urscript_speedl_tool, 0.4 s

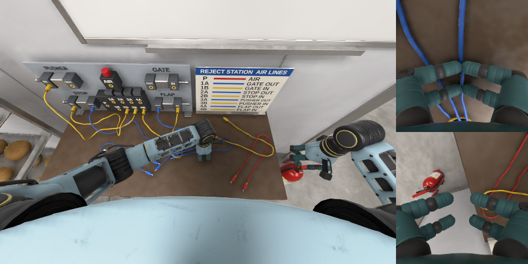R 390 544 164, 0 100 0, -95 0 31, 20, tips 19 -18 109, 19 18 109, -19 18 109, -19 -18 109. L 23 685 253, 0 100 1, 9 1 -100, 0, tips 18 7 107, 19 -8 107, -19 -8 107, -19 8 107. Base. Head 1 62. Camera 675, 0 88 47, 100 0 0

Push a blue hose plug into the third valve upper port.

speedl(in_tool([-0.003, -0.002, 0.002, 0.00, 0.00, 0.00]), a=5) # right
rq_move(208) # right
set_thumb([0.000, 0.000, 0.000]) # right
set_index([0.000, 0.000, 0.000]) # right
set_middle([0.000, 0.000, 0.000]) # right
set_ring([0.000, 0.000, 0.000]) # right
speedl(in_tool([0.122, 0.045, -0.040, 0.00, -0.01, -0.79]), a=5) # left
rq_move(255) # left
set_thumb([0.000, 0.000, 0.000]) # left
set_index([0.000, 0.000, 0.000]) # left
set_middle([0.000, 0.000, 0.000]) # left
set_ring([0.000, 0.000, 0.000]) # left
set_base([0.000, 0.000, 0.000])
set_head([0.00, 0.00])
